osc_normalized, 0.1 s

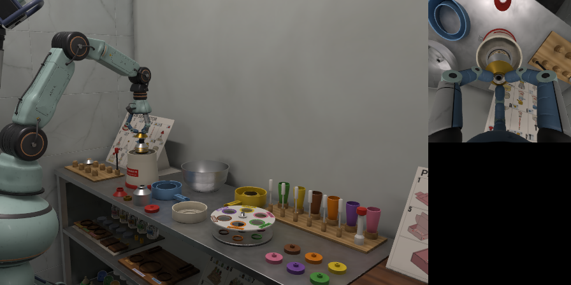R 485 74 233, 0 -1 -100, 9 100 -1, 22, tips 0 -20 132, 16 9 132, -16 10 132. Base. Camera -517 -1433 567, 68 71 -20, 72 -69 1

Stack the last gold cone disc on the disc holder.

[-0.002, 0.003, -0.063, 0.000, 0.000, 0.000, 0.90, 0.000, 0.000, 0.000, 0.000, 0.000, 0.000, 0.000, 0.000, 0.000, 0.000, 0.000, 0.000]
